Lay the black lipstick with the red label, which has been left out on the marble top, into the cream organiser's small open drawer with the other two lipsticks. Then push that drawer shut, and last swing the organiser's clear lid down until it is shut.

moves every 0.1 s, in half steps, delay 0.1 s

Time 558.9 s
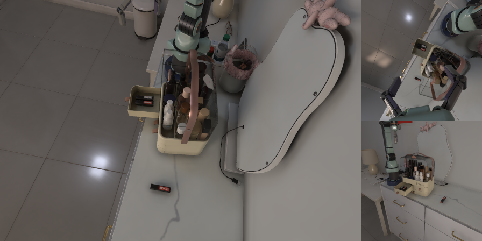C560 R489594379500600500581500559092e528560433

hold
R494510492500506500500
R484524476501518499500
R471546455503534497500
R460564435506548497500
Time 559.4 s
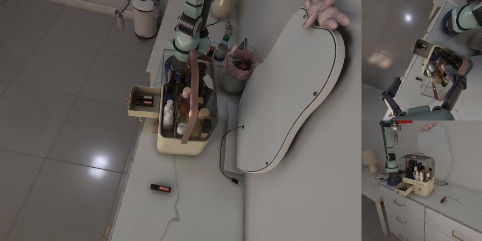C560 R487597377501600501585499552092e526560430

R453582423506558497500
R447594420506564494500
R447602423503566491500
R448608424503566489500
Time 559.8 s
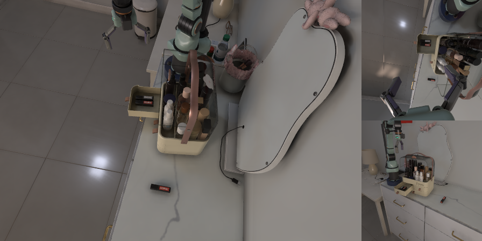C560 R480611364504600504597495522092e517563417

R454612427500566486500
R458616428500568483500
R465618430498568482500
R474620430498570479500
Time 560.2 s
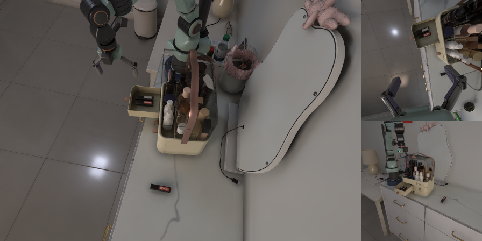C560 R473629353513599501598487486092e502570408

R484620428500570475500
R492620428498572470500
R504618425498574467500
R518616422500574463500
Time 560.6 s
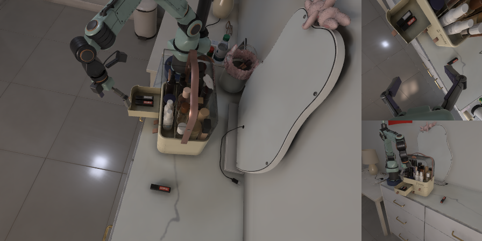C560 R471648342527596493583473450092e487583402

R529610419501574459500
R542604418504574456500
R550596418504572453500e439618476
R559586417507570450500e450620476
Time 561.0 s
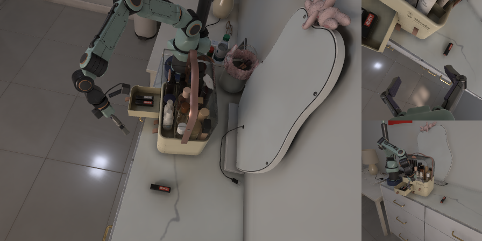C560 R476665329543588481549460423092e476600398

R566578419509568448500
R573570420512566448500
R577562424517564446500
R579556426519562443500
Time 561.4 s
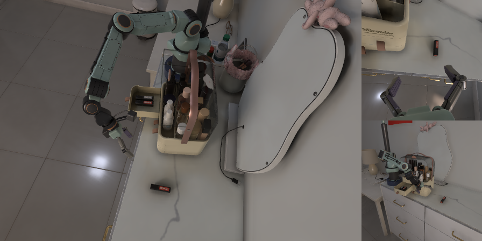C560 R487676316557576468506457410092e471618394

R580550430521560442500
R577546433525558440500
R574542439526556442500
R572540444529554442500
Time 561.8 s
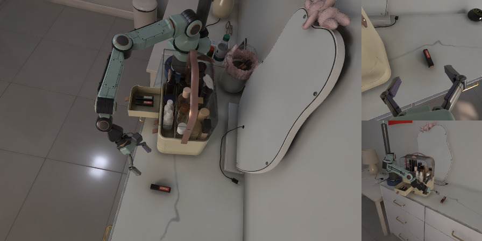C560 R500684305566561457465474410092e472634390

R563536453526548447500
R551528463521538456500
R534518474515526470500
hold
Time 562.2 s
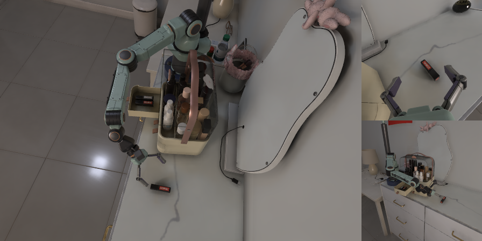C560 R508689299569550448441497419092e475646388

hold
hold
hold
R501504499
R507516496
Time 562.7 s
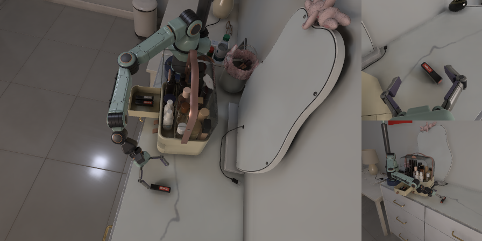C560 R509689298569549447439500420092e475647388

R514530491500498500500
R518542490
R520548489
R518548490
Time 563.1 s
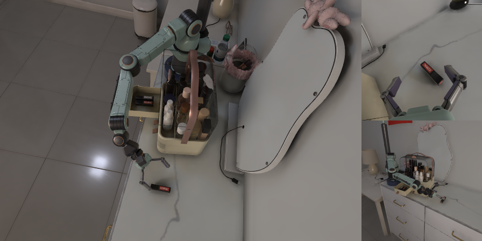C560 R511694297570549448440500420092e478649385

R514542491
R508530494
hold
hold
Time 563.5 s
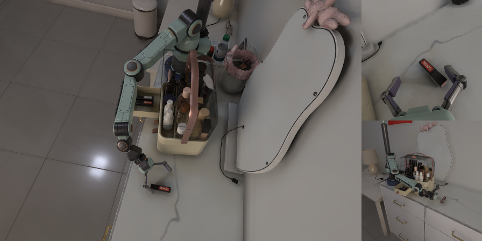C560 R513700296570549448440500420092e481652383

R500502500500500500460
R500500500500500500460
R500500500500500500460
R500500500500500500460
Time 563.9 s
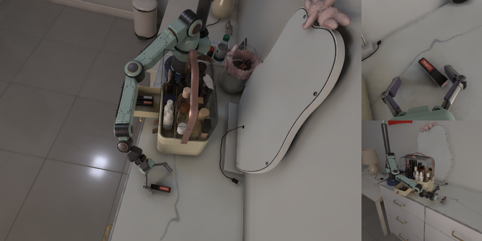C560 R514701295570549448440500420084e481652383

R500500500500500500460
R500500500500500500460
R500500500500500500464
hold
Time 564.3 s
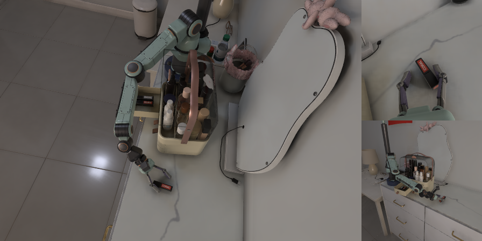C560 R514701295570549448440500420052e481652383

hold
hold
hold
hold
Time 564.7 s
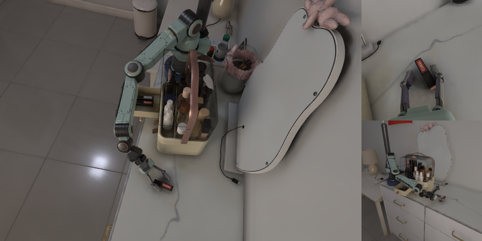C560 R514701295570549448440500420024e481652383

hold
hold
R500500500500500500495
hold
hold
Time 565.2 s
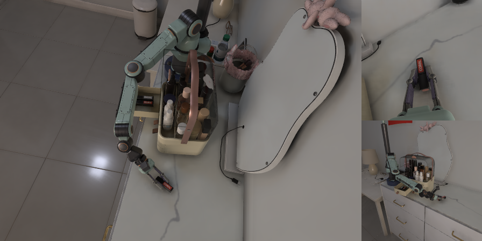C560 R514700295570549448440500420019e481652383

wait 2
R489478503
R476454510500498500500
R454424524500494503500
R435410540500486506500
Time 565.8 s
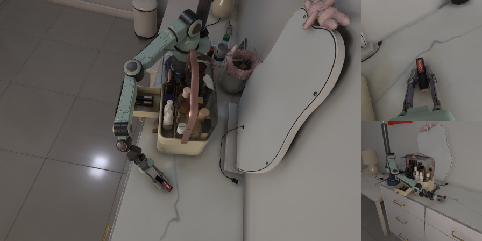C560 R511697296570549448440500420019e478649385

R416410560503478508500
R407420577504470513500
R405428591506466514500
R409434601506464514500
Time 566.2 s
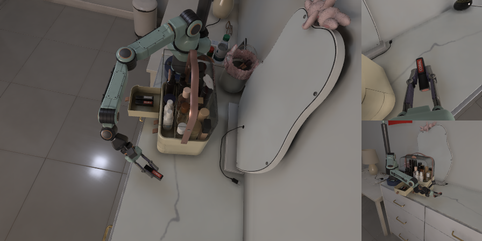C560 R499683305573553457450498413019e473636389

R422440617506464514500
R437448629506464514500
R460458640506464514500
R481470647507466513500e465432587
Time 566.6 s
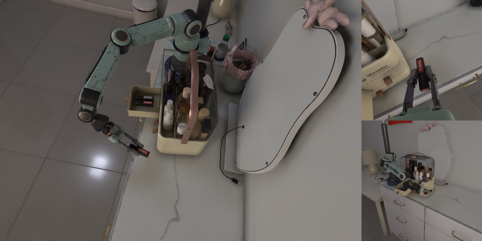C560 R487674323575560472468497405019e468622397

R500478651506468511500
R511484654506470511500
R518486653506470511500
R520490646504472510500
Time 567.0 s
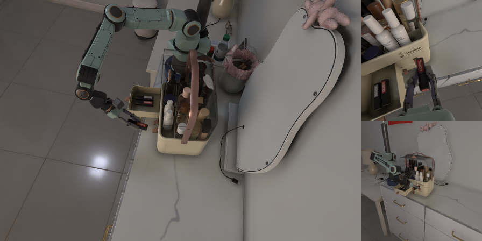C560 R486670347574565487484498401019e463613413

R519492623503476508500
R514494595503480506500
R509496559
hold
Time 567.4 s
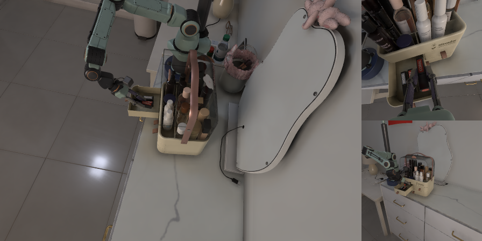C560 R489669365572569497496499400019e463606424

hold
hold
hold
hold
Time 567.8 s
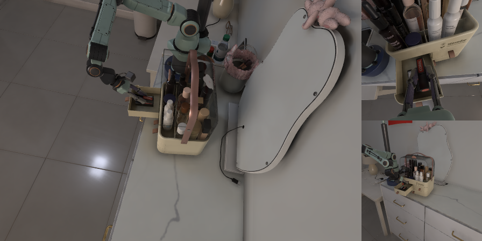C560 R489669368572569499498500400019e463606425

R506516500
R511534500
R517550503
R521556501
R527550501
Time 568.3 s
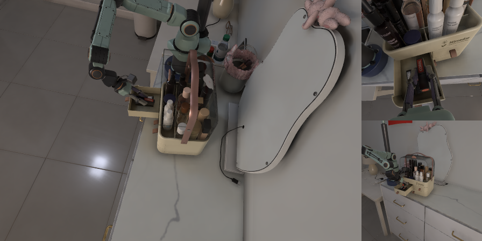C560 R491674368572569499498500400019e461610425

R533540501
R537528500
R538520498e492528503
R537518500
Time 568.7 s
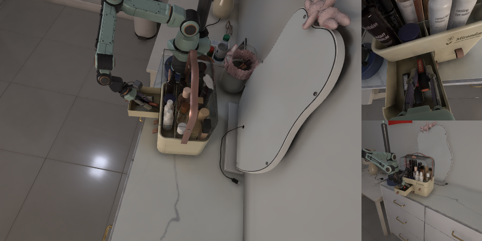C560 R496680368572569499498500400019e460614425

R534518500
R527518501
R520518500
R514516500
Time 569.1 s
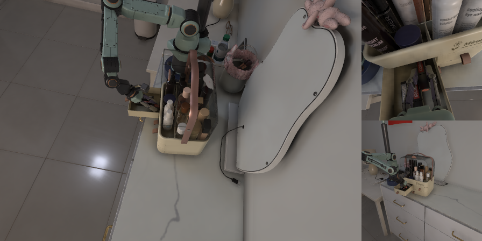C560 R501683368572569499498500400019e459618425

R510516499
hold
hold
hold
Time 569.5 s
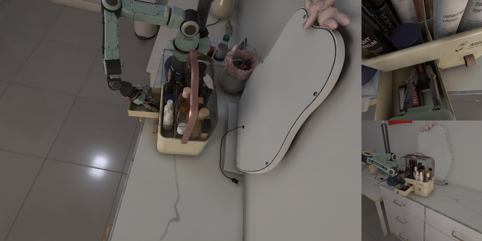C560 R502685368572569499498500400019e459619424

hold
R500502500500500503510
R500502500500500503505
hold
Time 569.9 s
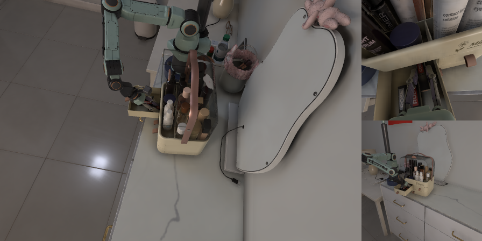C560 R502685368572569499498500400019e459619424

R500500500500500500500
hold
hold
R499498501
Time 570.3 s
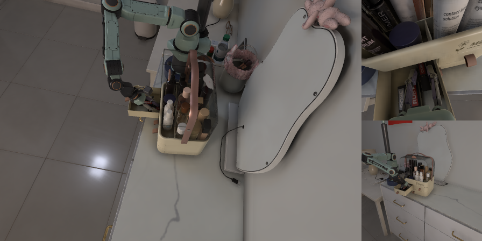C560 R502685368572570499498500400024e459619424

R489482500
R476466502
R460452500
R449444500500500500476
R429440501500502500500
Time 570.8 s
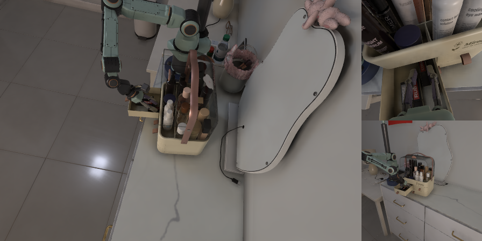C560 R497679368572570499498500400024e460614425

R409442501500508500500
R395458498500520503500
R392476495500532506500
R405492494500536506500
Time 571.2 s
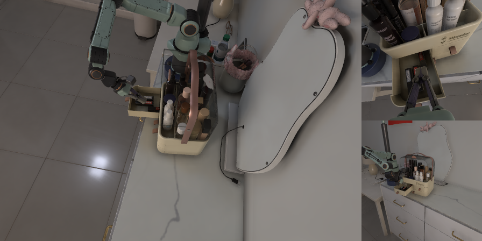C560 R485672368571570494492500400000e462607426

R422500494501534504500
R450504496500524503500
hold
R490502499
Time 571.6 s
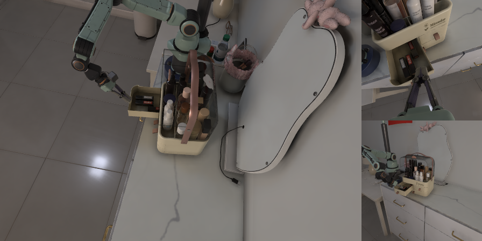C560 R473672367567572482475500403000e461608429

hold
hold
hold
R486512500
R472528500
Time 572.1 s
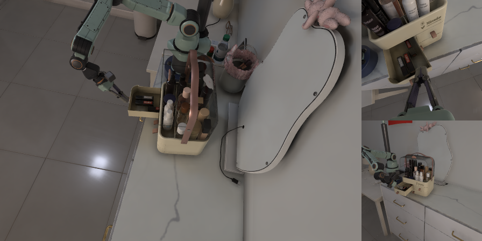C560 R472672367567572482474500403000e461608429

R470552499
R479568499
R501562499
R520546500
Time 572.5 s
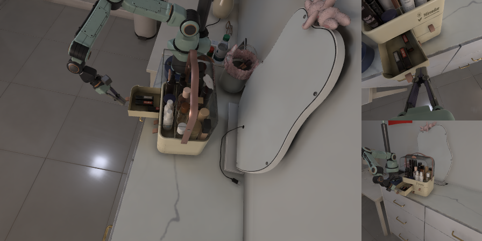C560 R468680367567572482474500403000e460613426

R540526500500500497500e492530517
R554514500500500494500
R569506501499500490500
R585504499497500486500
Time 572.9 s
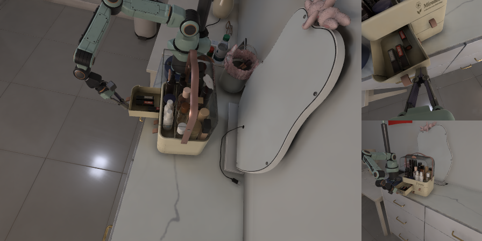C560 R475684366569570482474500403000e459617429

R593502499494500483500
R596502499496500482500
R591500499496500482500
R582500499496500484500
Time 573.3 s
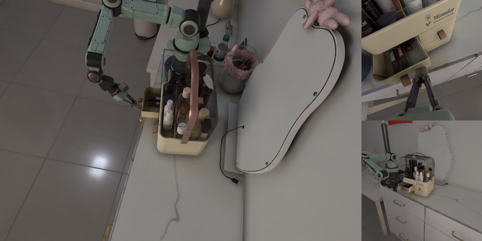C560 R488685366574564480474500403000e458624434

R568498499497500489500
R554498500
R537498500499498496500
R525500500
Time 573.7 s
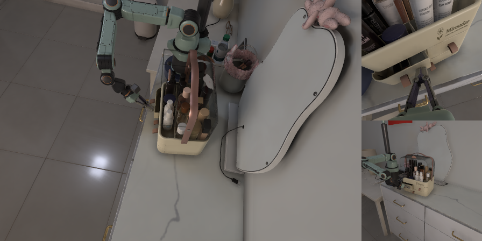C560 R498685366578560479474500403000e457628436

R517500500
R513500498
R508500500
R506500500
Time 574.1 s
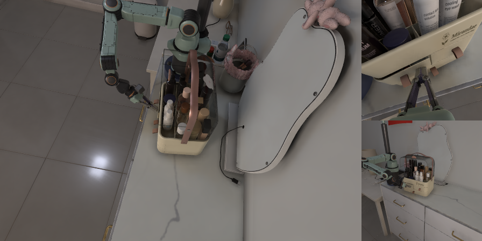C560 R501685366578559480475500403000e457629436

R506500500
R506500500
R506500500
R506500500
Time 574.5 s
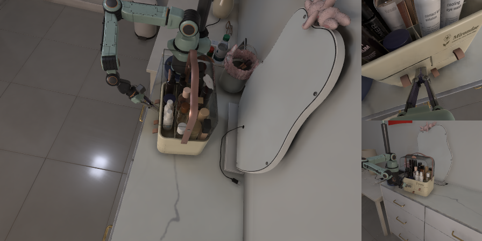C560 R502685366578559479475500403000e457629436

hold
hold
R503500500
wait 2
R486484500e501496504
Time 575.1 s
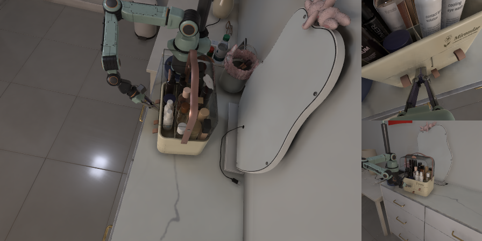C560 R502685366578559479475500403000e457629436

R469464500500500500500
R453434499500500503500
R443410498501498507500
R452386495502496516500
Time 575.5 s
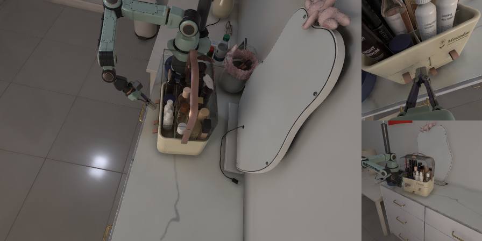C560 R497677366577560480475500403000e458624437

R463372492503494523500
R480364489504492527500
R489362489504492530500
R494360489504492530500
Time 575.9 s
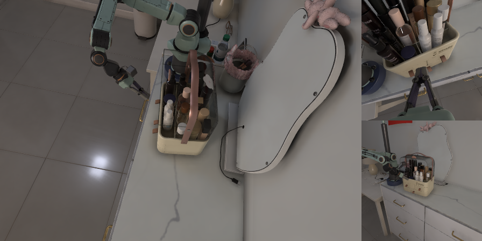C560 R492656365569570484478498402000e462605435

R496360487506492531500
R496360487506490531500
R496360487505490532500
R501362487505490532500
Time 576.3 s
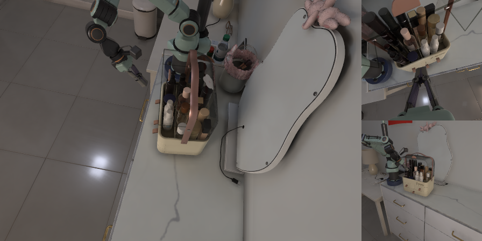C560 R491634363557581489483498401000e475585430

R511366486505490535500
R534382486505490538500
R561404487503488542500
R588434488505486544500
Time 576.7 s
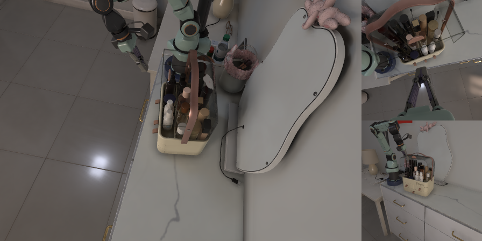C560 R494615361540592494489498401000e496569424

R606462489506486545500
R607488491506488542500
R598506492505490538500
R568524494504494527500
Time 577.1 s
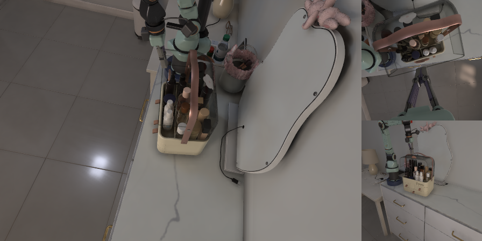C560 R510611359518598499497499400000e511563422

R540534497502496516500
R518530498501498507500
hold
hold
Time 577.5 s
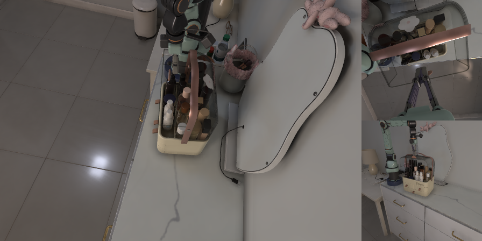C560 R516615359510599500498500400000e511563421

hold
hold
R491508497
R482516496500500497500
R467524496500500492500
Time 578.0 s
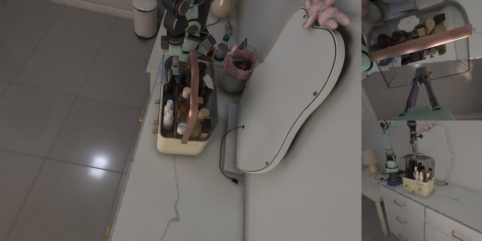C560 R515616358510599500499500400000e510564421

R460532497498500484500
R453540499498500479500
R452548500500500475500
R452556500500500472500
